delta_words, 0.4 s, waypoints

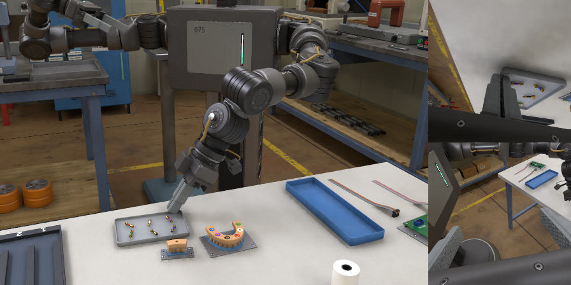R -272 140 1212, 89 42 -18, -15 -10 -98, 110. L -84 458 793, -52 84 -15, 26 0 -96, 2. Camera 480, 0 37 93, 100 0 0

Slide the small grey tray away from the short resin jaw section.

R right 0 L right 4 up 1 away 4 ccw 1 open 2
